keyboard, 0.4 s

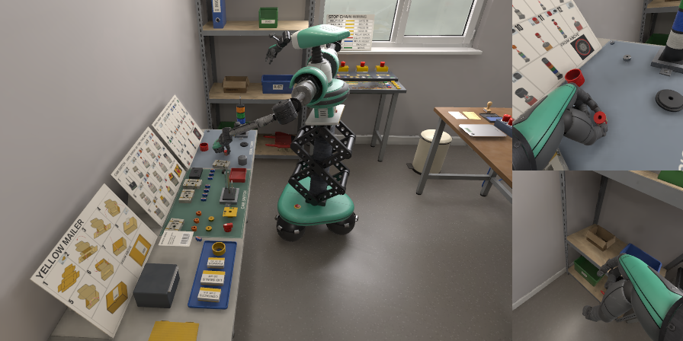R 80 621 2383, -37 92 -12, -31 0 95, 43, tips 15 7 124, 15 86 126, 6 44 74, -10 40 66, -21 39 60. L -183 922 1607, 24 92 31, 79 0 -61, 10, tips 15 -29 124, 15 -64 125, 6 -44 73, -10 -40 64, -22 -39 58. Base. Camera 942, -1 55 84, 100 1 0

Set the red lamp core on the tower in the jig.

R> x1 L> r6 x10 middle 0 0 -3 ring 0 0 -2 little 0 -1 -2
